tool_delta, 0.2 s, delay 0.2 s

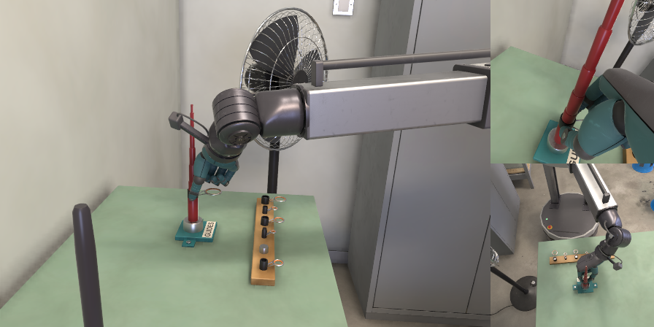R -89 312 732, -39 92 4, 12 0 99, 0, tips 15 38 121, 15 69 123, 7 32 69, -8 28 64, -17 31 57. Camera 404, 1 32 95, 100 -3 0

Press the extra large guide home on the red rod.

R504501494500500500500t504513495i501493499m500500501r500500498l500500501
